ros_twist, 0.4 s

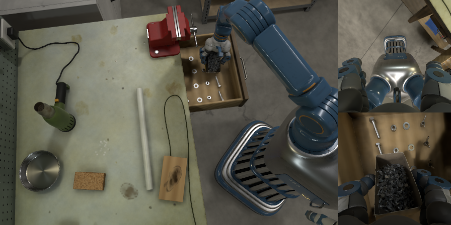R -84 -586 845, 37 13 -92, 53 -84 9, 62, tips 0 -45 116, 15 37 117, -15 44 118. L 309 -2 1225, 0 0 -100, 0 -100 0, 115, tips 0 72 116, 15 -71 117, -15 -71 117. Camera 463 -396 1944, -20 -17 -96, -61 79 -1

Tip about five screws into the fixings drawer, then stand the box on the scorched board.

right_twist: {linear: {x: 0.013, y: 0.010, z: 0.009}, angular: {x: -0.02, y: 0.03, z: -0.01}}
right_gripper: {position: 0.048}
right_thumb: {thumb_x: 0.000, thumb_y: 0.004, thumb_z: -0.002}
right_index: {index_x: 0.000, index_y: 0.000, index_z: 0.000}
right_middle: {middle_x: 0.001, middle_y: -0.014, middle_z: -0.005}
left_twist: {linear: {x: 0.000, y: 0.000, z: 0.000}, angular: {x: 0.00, y: 0.00, z: 0.00}}
left_gripper: {position: 0.115}
left_thumb: {thumb_x: 0.000, thumb_y: 0.000, thumb_z: 0.000}
left_index: {index_x: 0.000, index_y: 0.000, index_z: 0.000}
left_middle: {middle_x: 0.000, middle_y: 0.000, middle_z: 0.000}
